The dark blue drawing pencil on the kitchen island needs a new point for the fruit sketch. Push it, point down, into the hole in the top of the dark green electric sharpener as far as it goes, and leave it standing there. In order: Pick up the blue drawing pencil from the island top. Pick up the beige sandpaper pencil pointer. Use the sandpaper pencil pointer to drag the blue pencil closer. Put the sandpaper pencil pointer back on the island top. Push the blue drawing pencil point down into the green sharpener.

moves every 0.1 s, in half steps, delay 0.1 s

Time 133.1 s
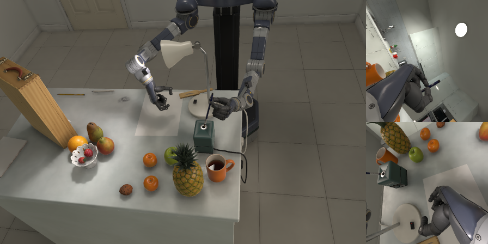C550 R454740488585552505468560427027t516518607i516576608m506543574r490540566l479539560e420731577 L499706446413451495483522596000t518464607i519448608m507455563r490457556l478458551e563752546

L498504499
L497506497
L496506499
L496506499
L497506500
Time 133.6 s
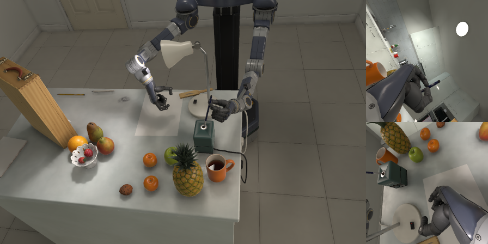C550 R454741488585552505468560427027t516518607i516576608m506543574r490540566l479539560e420731577 L497708445413452495483521596000t517464607i519448608m507455563r490457556l478458551e561750545

L500506500
L502508501
L500504500501500498500
L495502496503500497500t500494497
L494502495503500497500t500493496i501507495
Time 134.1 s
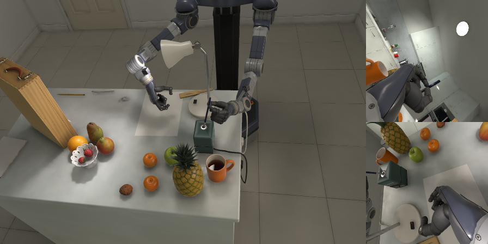C550 R454740488585552505468560427027t516518607i516576608m506543574r490540566l479539560e420731577 L496710444412452495483521596000t517464607i519448608m507455563r490457556l478458551e561749545

L494500498503500497500t500494497i501506496
L497498500
Lt501492496i502507495
Lt501491496i502508495
Lt501490495i502509493
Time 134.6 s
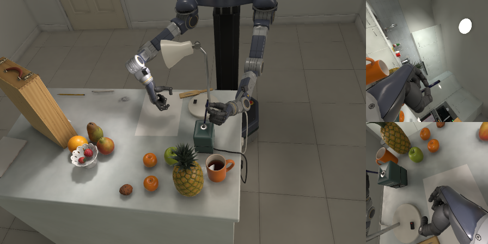C550 R454740488585552505468560427027t516518607i516576608m506543574r490540566l479539560e420731577 L494711443411454494483520597000t518464607i521448608m507455563r490457556l478458551e560748544

L503498503500500497500t499488494i499511492
L495502496505502491500i501512491
L488506490510502485500t501488494i502512492
L488508490511500481500
L489512491511500481500
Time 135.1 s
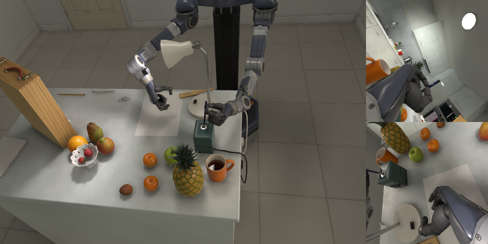C550 R454740488585552505468560427027t516518607i516576608m506543574r490540566l479539560e420731577 L492712442409460493485517598000t517464606i519448608m507455563r490457556l478458551e561746543

L491512495507502485500
L497510497505502488500
L500510500502502491500
L502510501500502494500
L502512501
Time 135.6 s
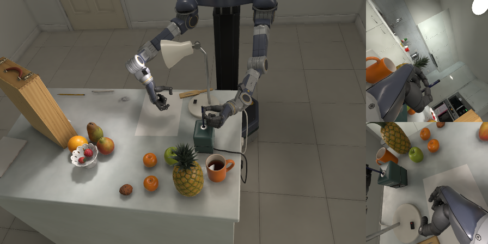C550 R454740488585552505468560427027t516518607i516576608m506543574r490540566l479539560e420731577 L490715439404473492489512599000t518464607i520448608m507455563r490457556l478458551e564743541

L502516501
hold
hold
L504512501
hold
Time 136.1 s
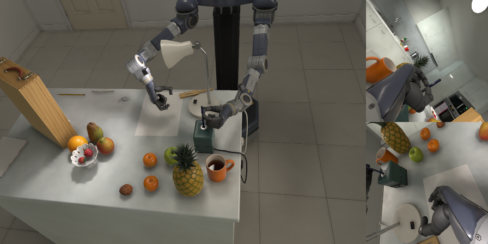C550 R454740488585552505468560427027t516518607i516576608m506543574r490540566l479539560e420731577 L489716439404474493489513599000t520464607i520448608m507455563r490457556l478458551e564742540

hold
hold
hold
hold
hold
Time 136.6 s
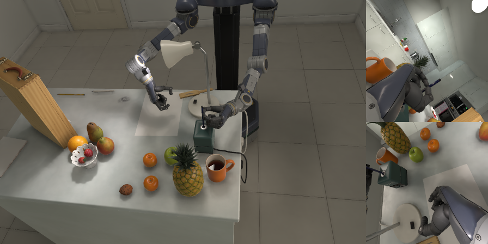C550 R454740488585552505468560427027t516518607i516576608m506543574r490540566l479539560e420731577 L490716439404474493489513599000t520464607i520448608m507455563r490457556l478458551e564742540

hold
hold
hold
hold
hold
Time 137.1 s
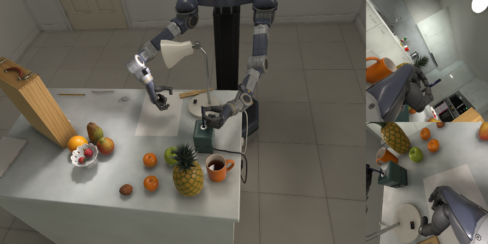C550 R454740488585552505468560427027t516518607i516576608m506543574r490540566l479539560e420731577 L490716439404474493489513599000t520464607i520448608m507455563r490457556l478458551e564742540

Lt498488493
hold
hold
hold
hold
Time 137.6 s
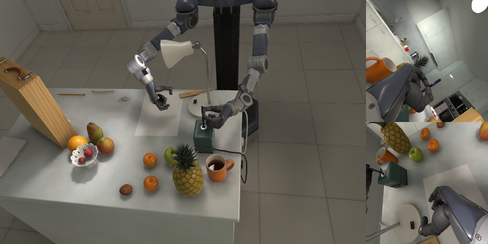C550 R454740488585552505468560427027t516518607i516576608m506543574r490540566l479539560e420731577 L490716439404474493489513599000t520464607i520448608m507455563r490457556l478458551e564742540

hold
hold
hold
hold
hold
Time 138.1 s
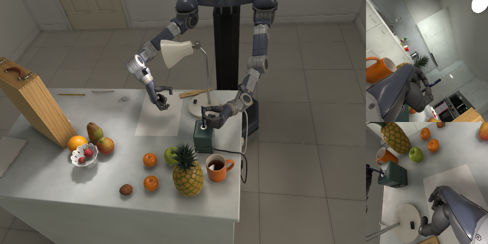C550 R454740488585552505468560427027t516518607i516576608m506543574r490540566l479539560e420731577 L490716439404474493489513599000t520464607i520448608m507455563r490457556l478458551e564742540

hold
hold
hold
Lt497488493
hold
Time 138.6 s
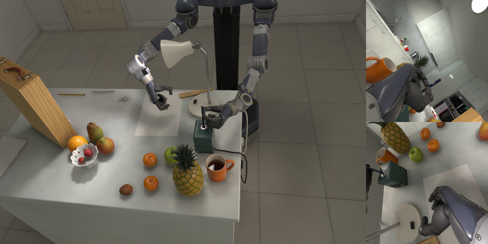C550 R454740488585552505468560427027t516518607i516576608m506543574r490540566l479539560e420731577 L490716439404474493489513599000t520464607i520448608m507455563r490457556l478458551e564742540

hold
hold
hold
hold
hold
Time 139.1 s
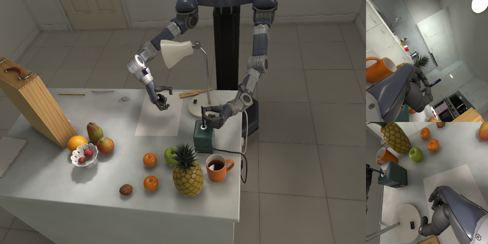C550 R454740488585552505468560427027t516518607i516576608m506543574r490540566l479539560e420731577 L490716439404474493489513599000t519463607i520448608m507455563r490457556l478458551e564742540

hold
hold
hold
hold
hold
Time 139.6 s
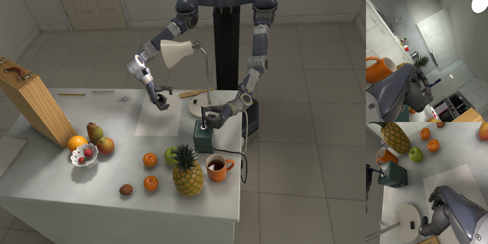C550 R454740488585552505468560427027t516518607i516576608m506543574r490540566l479539560e420731577 L490716439404474493489513599000t519463607i520448609m507455563r490457556l478458551e564742540

hold
hold
hold
hold
hold
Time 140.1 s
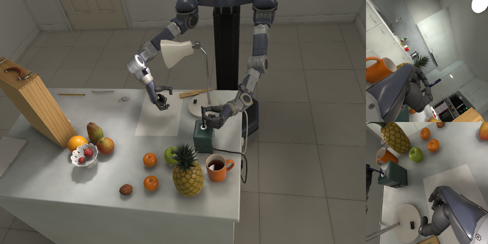C550 R454740488585552505468560427027t516518607i516576608m506543574r490540566l479539560e420731577 L490716439404474493489513599000t519463607i520448609m507455563r490457556l478458551e564742540

hold
L503508503t498493496i501508495
L503506503t500499499i500501499
L503502503t500501500i500499500
L503500503t500503500i500497500
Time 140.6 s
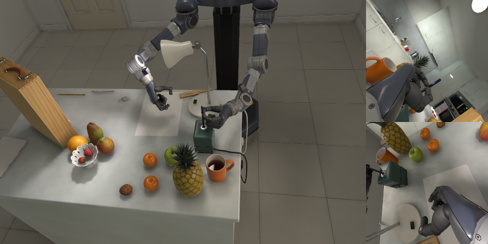C550 R454740488585552505468560427027t516518607i516576608m506543574r490540566l479539560e420731577 L490716439404474493489512599000t519464607i519447609m507455563r490457556l478458551e565743540

L505494504t500504500i500496500
L506490505t500506500i500492500m500501502r500501501l500501501
L508492507t499511500i499486500m500501505r500500503
L509494505t498507499i498489499m500502507r500502506l500501504
L519496506m500501507r500501504l501501503
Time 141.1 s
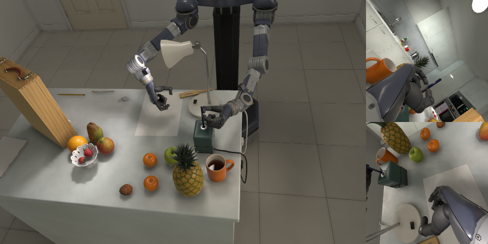C550 R454740488585552505468560427027t516518607i516576608m506543574r490540566l479539560e420731577 L490715439404474493489512599013t518473607i519435609m507456566r490458558l478459552e565743540

L533500505t499500500m500500506r501503504l501501506
L558508500r501502504
L578512499r500501504l500501504e537518500
L590520493m500500501r500500502l500500502
L591526489r500499501l500500501
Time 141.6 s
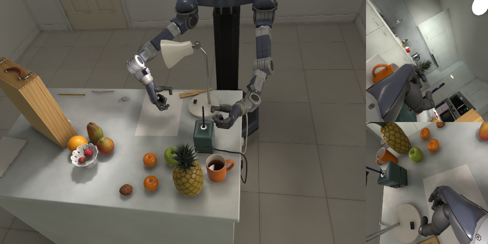C550 R454740488585552505468560427027t516518607i516576608m506543574r490540566l479539560e420731577 L502717439404474493489512599015t517475607i517432608m507456573r490461565l479461558e573747541

L583528487
L569526488
L539514494
hold
L502496504
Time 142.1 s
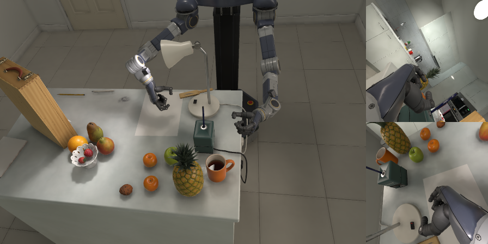C550 R455740488585552505468560427027t516518607i516576608m506543574r490540566l479539560e420731577 L521724435404474493489512599015t517475607i517432608m507457574r490460566l479461559e581748540

hold
hold
hold
hold
hold
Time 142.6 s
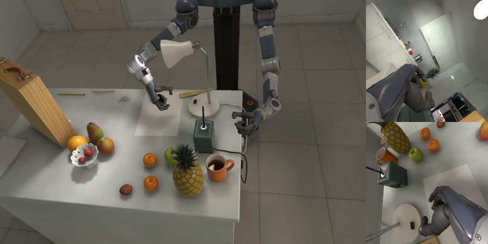C550 R455740488585552505468560427027t516518607i516576608m506543574r490540566l479539560e420731577 L521724435404474493489513599015t517475607i517432608m507457574r490460566l479461559e581748540

hold
hold
hold
hold
hold
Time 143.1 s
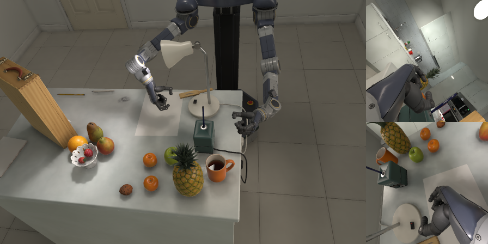C550 R454740488585552505468560427027t516518607i516576608m506543574r490540566l479539560e420731577 L521724435404474493489513599015t517475607i517432608m507457574r490460566l479461559e581748540

done
